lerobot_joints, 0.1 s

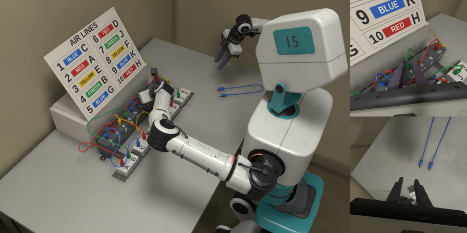R joints 135 80 -122 115 -89 81 -12, 455 -395 157, 35 0 -94, -67 70 -25, 36. L joints 102 9 -113 77 -115 38 -121, 669 -72 113, 65 -37 -67, -49 -87 0, 28. Torso joints 304. Base. Camera -19 857 1173, 34 -60 -72, -87 -50 1
{"right_j1.pos": 134.9, "right_j2.pos": 79.7, "right_j3.pos": -121.7, "right_j4.pos": 114.6, "right_j5.pos": -89.1, "right_j6.pos": 81.5, "right_j7.pos": -12.1, "right_grip.pos": 28, "left_j1.pos": 102.3, "left_j2.pos": 8.9, "left_j3.pos": -112.7, "left_j4.pos": 76.9, "left_j5.pos": -114.8, "left_j6.pos": 38.1, "left_j7.pos": -120.7, "left_grip.pos": 21, "t1.pos": 303.9, "forward.pos": 0.0, "left.pos": 0.0, "turn_left.pos": 0.0}

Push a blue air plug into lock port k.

{"right_j1.pos": 134.8, "right_j2.pos": 80.5, "right_j3.pos": -121.7, "right_j4.pos": 115.1, "right_j5.pos": -89.3, "right_j6.pos": 81.2, "right_j7.pos": -12.2, "right_grip.pos": 28, "left_j1.pos": 102.5, "left_j2.pos": 9.1, "left_j3.pos": -112.6, "left_j4.pos": 77.3, "left_j5.pos": -114.6, "left_j6.pos": 38.3, "left_j7.pos": -120.7, "left_grip.pos": 21, "t1.pos": 303.8, "forward.pos": 0.1, "left.pos": 0.0, "turn_left.pos": 0.0}
